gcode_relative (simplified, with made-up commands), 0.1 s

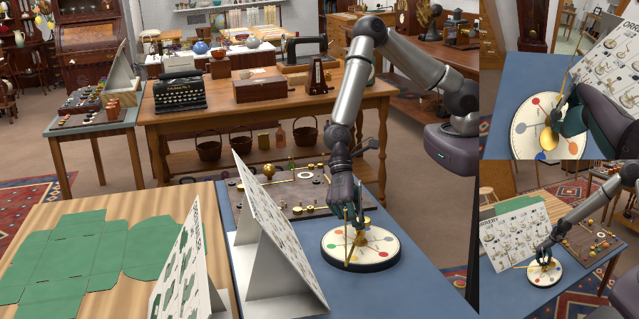R 461 294 86, -32 18 -93, 51 86 0, 14, tips 16 27 125, 15 67 125, 6 44 67, -10 41 60, -21 41 54. Base. Camera 773 1422 736, -1 -93 -36, -99 5 -9

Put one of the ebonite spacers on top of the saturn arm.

G91 G1 X0.0 Y0.0 Z0.0 A0.0 B0.0 C0.0 S23.7
M100 (thumb) -0.1 -1.9 -0.1
M100 (index) 0.1 1.2 -0.1
M100 (middle) 0.0 0.0 1.0
M100 (ring) 0.1 -0.2 1.8
